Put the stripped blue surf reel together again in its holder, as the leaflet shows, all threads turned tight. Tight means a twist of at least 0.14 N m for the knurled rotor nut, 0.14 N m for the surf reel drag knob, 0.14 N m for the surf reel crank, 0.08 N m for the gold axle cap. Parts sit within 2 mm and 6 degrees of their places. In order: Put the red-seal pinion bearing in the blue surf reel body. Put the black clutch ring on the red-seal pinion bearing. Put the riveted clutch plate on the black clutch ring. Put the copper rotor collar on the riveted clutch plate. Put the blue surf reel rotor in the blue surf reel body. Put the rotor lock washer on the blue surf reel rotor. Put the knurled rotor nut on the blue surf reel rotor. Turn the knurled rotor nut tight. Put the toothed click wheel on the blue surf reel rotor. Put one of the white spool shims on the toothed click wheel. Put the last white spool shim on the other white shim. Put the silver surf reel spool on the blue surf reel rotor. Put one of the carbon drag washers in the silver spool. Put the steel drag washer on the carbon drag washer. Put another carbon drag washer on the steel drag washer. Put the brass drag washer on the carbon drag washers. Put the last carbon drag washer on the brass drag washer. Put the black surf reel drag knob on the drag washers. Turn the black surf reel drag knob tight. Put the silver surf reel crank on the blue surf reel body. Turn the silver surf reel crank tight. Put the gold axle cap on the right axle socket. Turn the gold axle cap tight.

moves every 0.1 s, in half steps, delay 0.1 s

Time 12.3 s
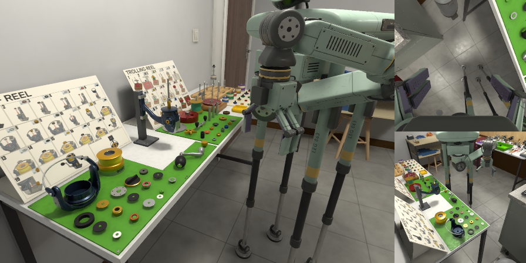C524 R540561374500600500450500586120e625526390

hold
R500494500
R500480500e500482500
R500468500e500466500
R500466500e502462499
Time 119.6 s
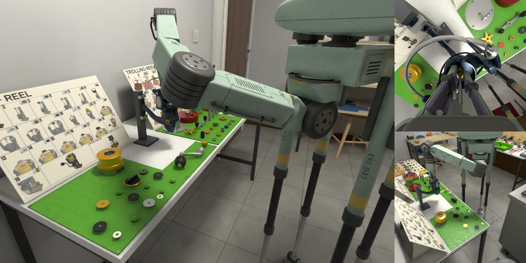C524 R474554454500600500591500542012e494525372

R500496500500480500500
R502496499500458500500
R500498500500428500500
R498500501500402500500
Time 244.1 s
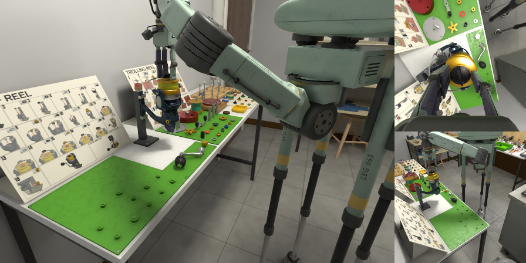C524 R474535454500600500569500428047e502506375

R500500500500544500500
R500500500500576500500
R498500501500600500500
R498500501500608500500e475542512
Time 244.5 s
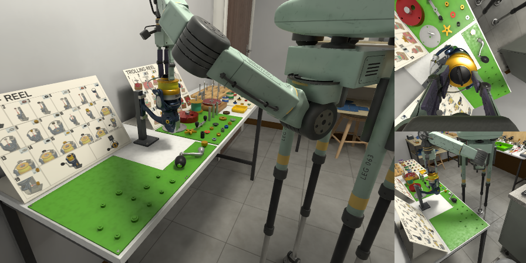C524 R474535454500600500542500409047e500509376

R498500501500612500500e480534509
R498500501500612500500e491516504
R498500501500612500500e498504501
R498500501500614500500e500502500
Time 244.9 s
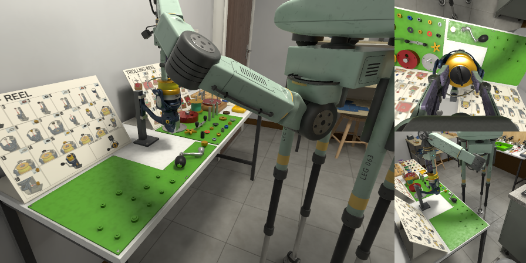C524 R474535454500600500463500407047e497516378

R498502501500612500500e500500500
R498502501500612500500e499500498
R498502501500610500500e499502498
R498502501500612500500e500500500
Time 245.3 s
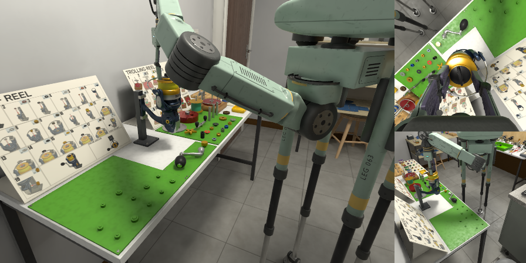C524 R474535454500600500406500467047e496516378

R498502501500614500500e500500500
R501502502500612500500e500500500
R501502502500612500500e500500500
R501502502500610500500e500500500
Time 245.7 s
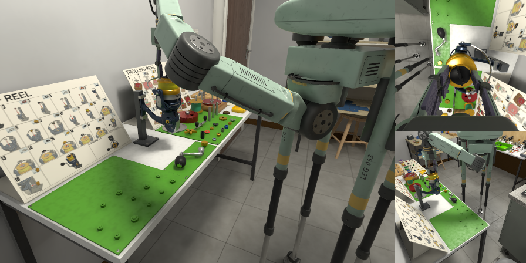C524 R474535454500600500412500548047e496516377

R500502500500612500500e500500500
R500502500500612500500e500500500
R500502500500614500500e500500500
R500502500500612500500e500500500
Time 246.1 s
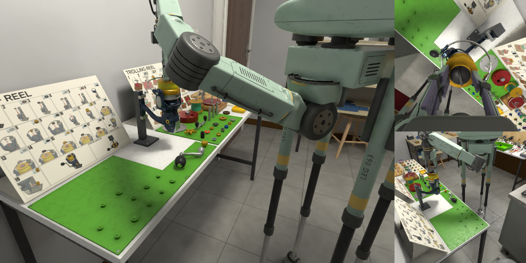C524 R473535454500600500477500597047e496516377

R500502500500612500500e500500500
R500502500500614500500e500500500
R500502500500610500500e500500500
R500502500500586500500e500500500
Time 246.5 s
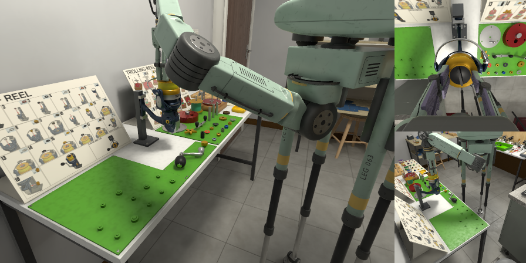C524 R473535454500600500557500582047e496516377

R500502500500558500510
R500502500500532500507e500500500
hold
hold
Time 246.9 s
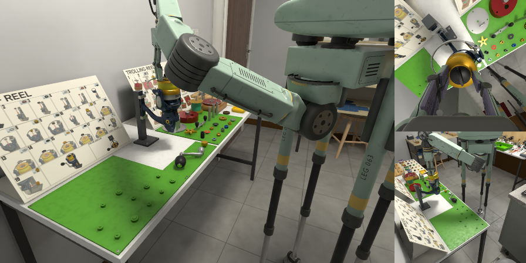C524 R473536454500600500588500547053e496516378

R500498500500496500500
R500500500500478500500
R500500500500456500500
R500500500500424500500
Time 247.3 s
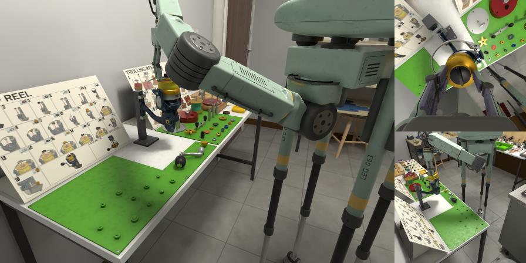C524 R474536454500600500585500552055e497515377

R500500500500400500500
R500500500500390500500
R500500500500388500500
R500500500500386500500e515478495
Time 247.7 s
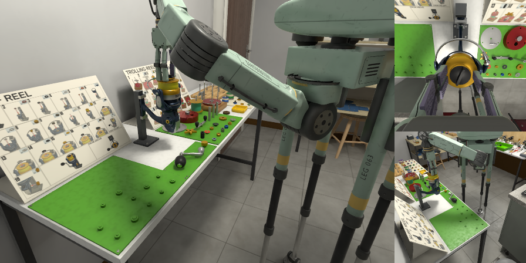C524 R474536454500600500534500594055e501509376

R500500500500384500500e507490497
R500500500502388499500e503498497
R500500500500388500500e497506499
R500500500500388500500e500500500
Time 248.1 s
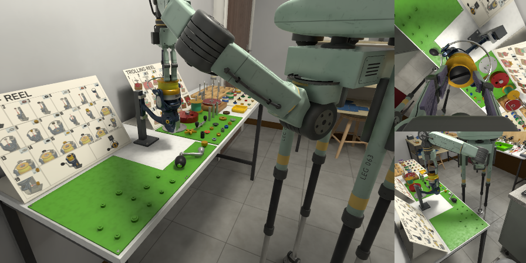C524 R474536454500600500452500588055e503506375

R500500500500386500500e500500500
R500498500500384500500e502498499
R500500500500386500500e502498499
R500500500500386500500e497504499
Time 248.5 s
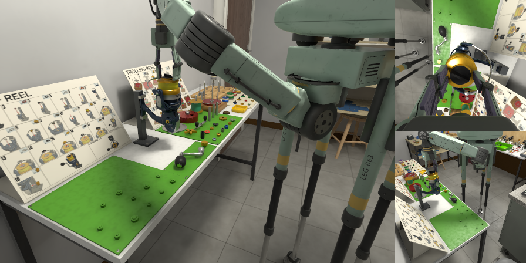C524 R474536454500600500403500523055e503506375

R500500500500388500500e499502498
R500500500500388500500e500498500
R500500500500386500500e496506502
R500500500500386500500e500500500
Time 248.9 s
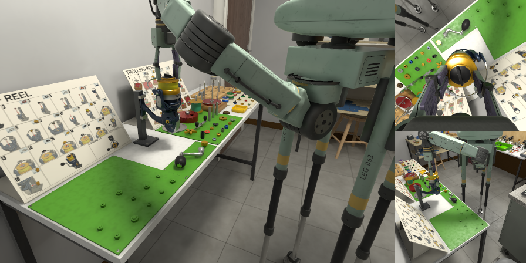C524 R473536454500600500418500443055e503506375

R500500500500386500500e500500500
R500500500500384500500e500498500
R500500500500386500500e503498501
R500500500500388500500e501498502
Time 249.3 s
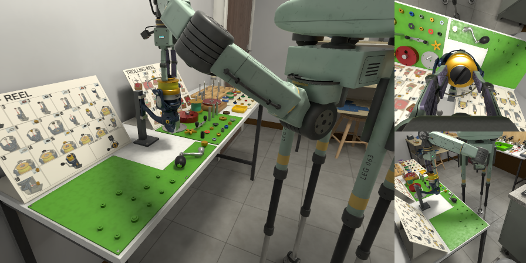C524 R474536455500600500489500401055e503506375

R500500500500390500500e502498499
R500500500500412500500e496506500
R500500500500438500500e494508501
R500500500500470500500
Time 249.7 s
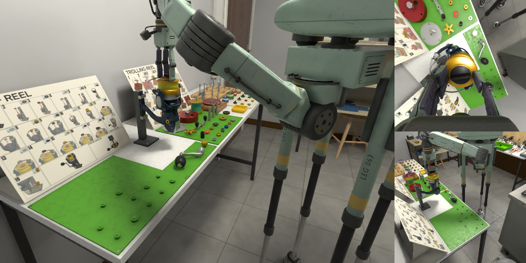C524 R473536454500600500561500421055e503506375

R500500500500490500500
hold
hold
hold
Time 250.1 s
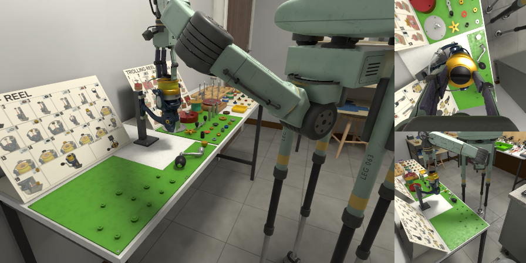C524 R473536454500600500572500430055e502507375

R500500500500500500489
hold
hold
R500500500
hold
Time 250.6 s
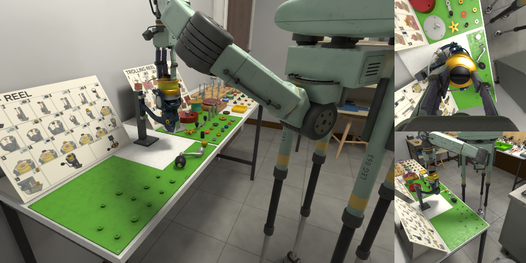C524 R474536454500600500572500430048e502507375

hold
R498500501500504500496
R498500501500522500500
R498500501500544500500
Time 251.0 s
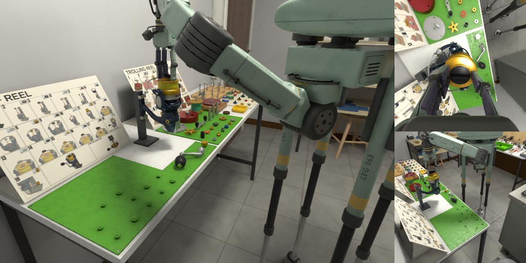C524 R474536454500600500570500428047e502507375

R498500501500576500500
R498500501500602500500
R498500501500612500500e475542512
R501500502500614500500
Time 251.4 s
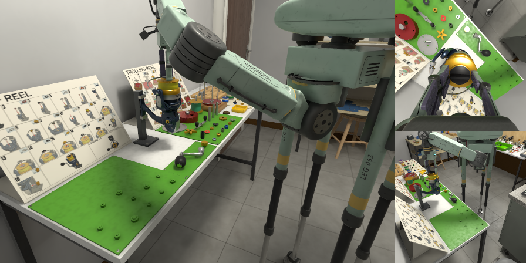C524 R474536454500600500516500401047e499511376

R501500502500614500500e491516504
R501500502500616500500e498502501
R501500502500614500500e500500500
R501500502500614500500e500500500
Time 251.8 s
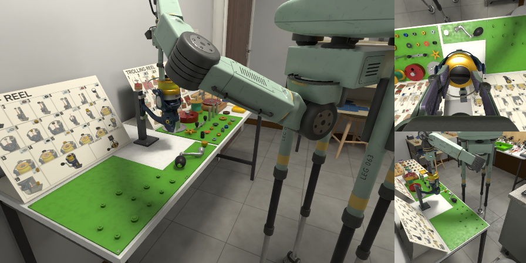C524 R473536454500600500437500422047e497516377

R501500502500612500500e500500500
R501500502500614500500e500500500
R501500502500612500500e500500500
R500500500500616500500e500500500
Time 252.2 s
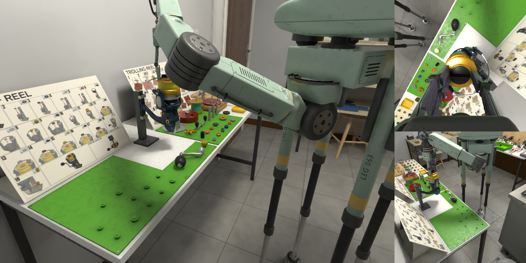C524 R473536454500600500400500495047e496516377

R502500499500612500500e500502500
R502500499500612500500e500502500
R502500499500614500500e500500500
R502500499500612500500e500498500
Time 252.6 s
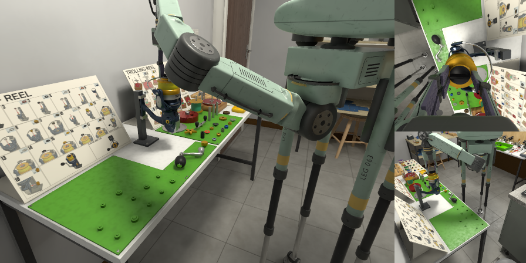C524 R473536454500600500431500572047e496516378

R502500499500612500500e500498500
R500500500500614500500e500500500
R500500500500614500500e500500500
R500500500500614500500e500500500
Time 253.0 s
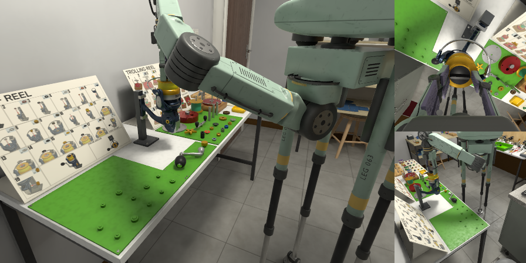C524 R474536455500600500507500600047e496516378

R499500498500614500500e500500500
R499500498500610500500e500500500
R499500498500586500500e500500500
R499500498500562500510e500498500
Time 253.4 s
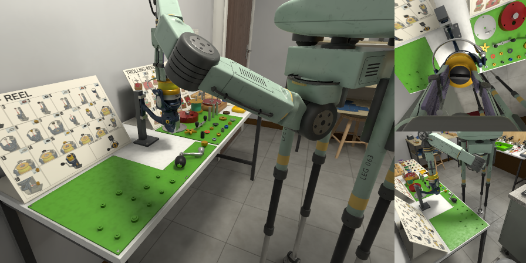C524 R474536454500600500577500564047e496516378

R500500500500532500507
R500500500
hold
R500500500500496500500
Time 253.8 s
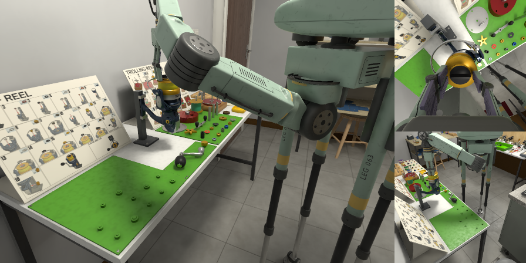C524 R474536454500600500589500547054e496516377

R500500500500480500500
R500500500500458500500
R500500500500430500500
R500500500500406500500
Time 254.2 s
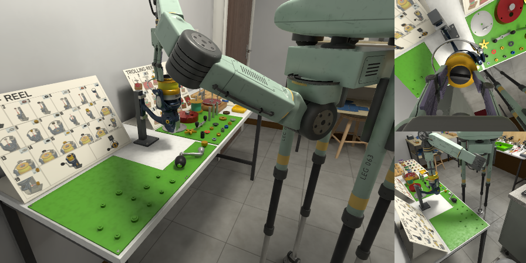C524 R474536454500600500576500565054e497515377

R500500500500394500500
R500500500500394500500e528460489
R500500500500394500500e519474493
R500498500500392500500e510486498
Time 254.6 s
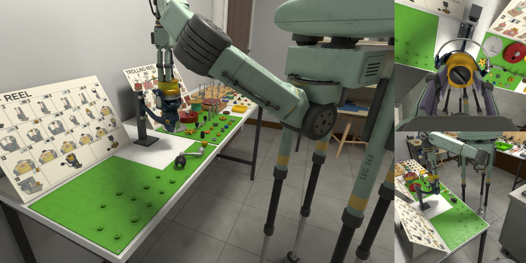C524 R474536454500600500510500600054e502508375

R500500500500392500500e499502498
R500500500500394500500e499502498
R500500500500392500500e499502498
R500500500500392500500e499504498
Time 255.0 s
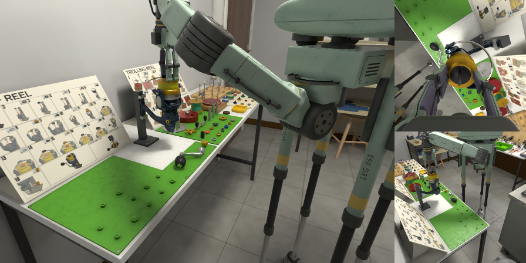C524 R474536454500600500436500577054e503506375

R500500500501394502500e502500499
R500500500500394500500e498504501
R500498500500394500500e504494498
R500500500500392500500e500498500
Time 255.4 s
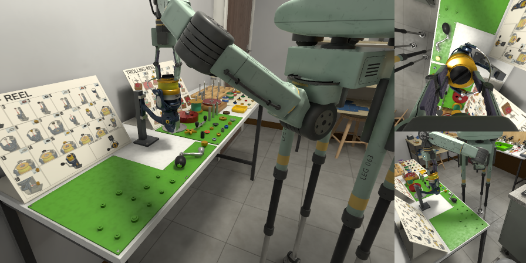C524 R474536454500600500400500507054e503507375

R500500500500394500500e502498499
R500502500500394500500e500502500
R500500500500394500500e498502501
R500500500500394500500e500498500
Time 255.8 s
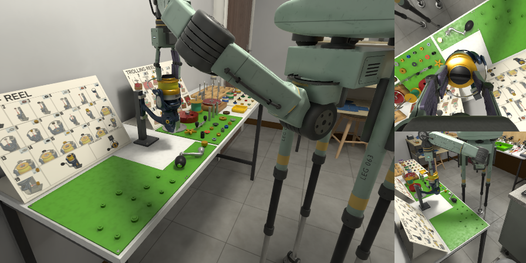C524 R474536454500600500425500434054e503506375

R500500500500392500500e498502501
R500500500500392500500e500502500
R500500500500394500500e498502501
R500498500500394500500e498502501
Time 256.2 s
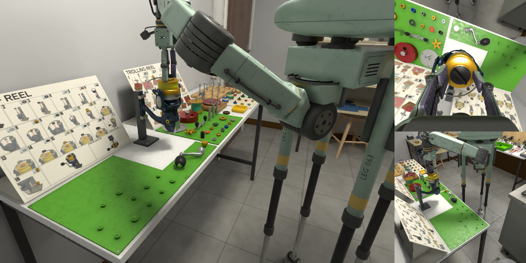C524 R474536454500600500495500400054e503506375

R500500500500394500500e502498499
R500500500500398500500e504496498
R500500500500416500500e498502501
R500500500500442500500
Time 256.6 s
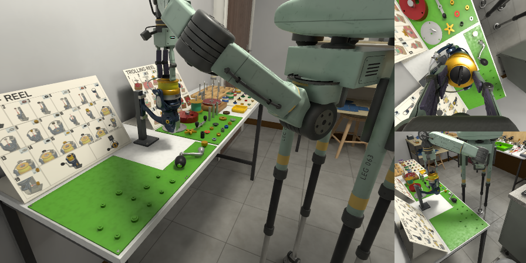C524 R474536454500600500565500424054e503506375

R500500500500470500500
hold
hold
hold
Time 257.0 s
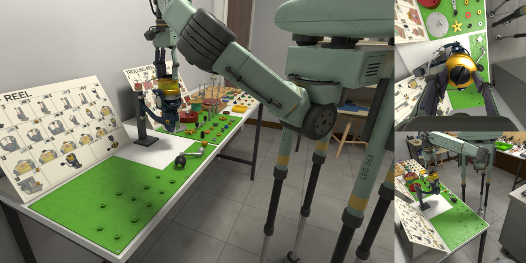C524 R474536454500600500579500438054e504505375

hold
R498500501500500500489
hold
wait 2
R498502501500504500500
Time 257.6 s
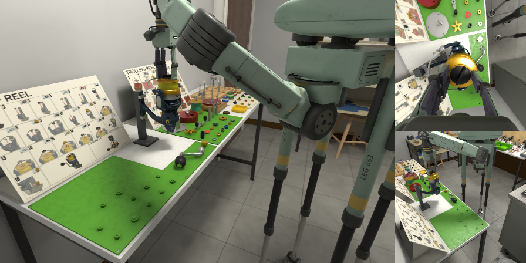C524 R474536454500600500579500438046e503505375

R498502501500520500500
R498502501500542500500
R498502501500572500500
R498502501500594500500e475538507
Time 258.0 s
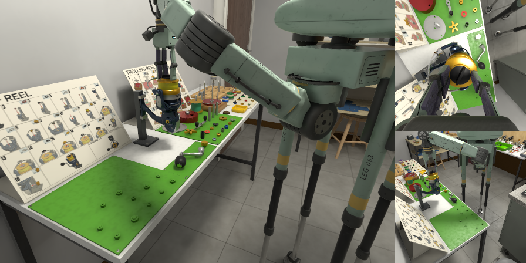C524 R474536454500600500568500427046e502507375

R498500501500606500500
R498500501500608500500
R498500501500608500500e492514502
R498500501500606500500
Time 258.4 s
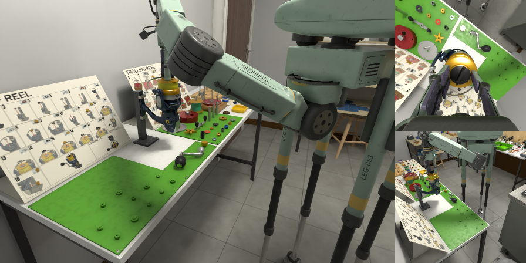C524 R474536454500600499501499400046e498514377

R498500501500608500500e493514503
R498500501500608500500e496508502
R500500500500610500500e500502500
R498500501500606500500e500500500
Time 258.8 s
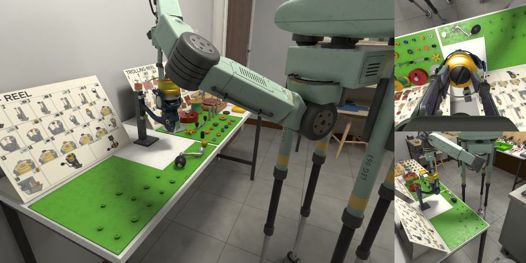C524 R474536454500600500429500429046e496516378

R498500501500606500500e500500500
R498500501500606500500e501500497
R498500501500606500500e500500500
R498500501500608500500e500500500
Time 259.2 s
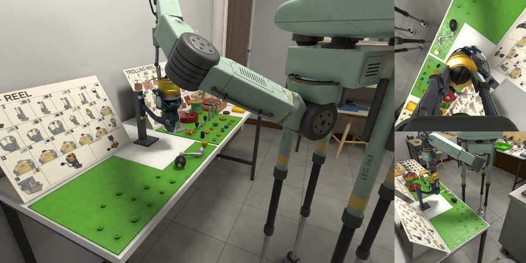C524 R474536454500600500400500501046e496516378

R498500501500606500500e500500500
R498500501500608500500e500500500
R498500501500606500500e500500500
R498500501500606500500e500500500
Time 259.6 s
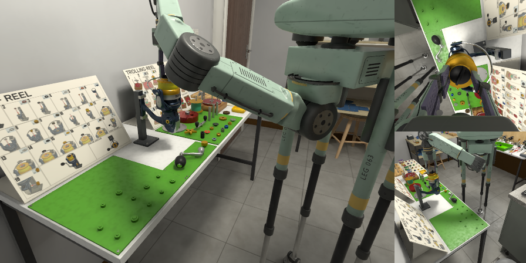C524 R474536454500600500431500573046e496516377

R498500501500608500500e500500500
R498500501500606500500e500500500
R498500501500606500500e500500500
R498500501500606500500e502498499
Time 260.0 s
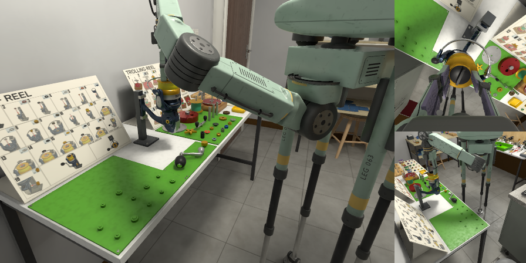C524 R474536454500600500504500600046e496516377

R498500501500608500500e502498499
R498500501500602500500e502498499
R498500501500582500500
R500500500500562500506e500502500
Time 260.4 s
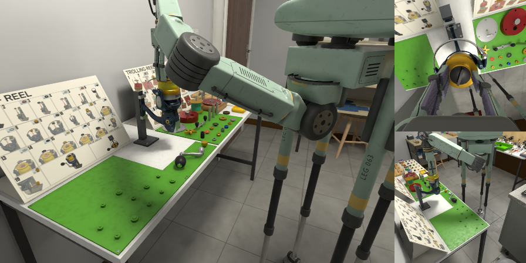C524 R473536455501600500571500570048e497516378

R497500499501534502500
hold
hold
hold
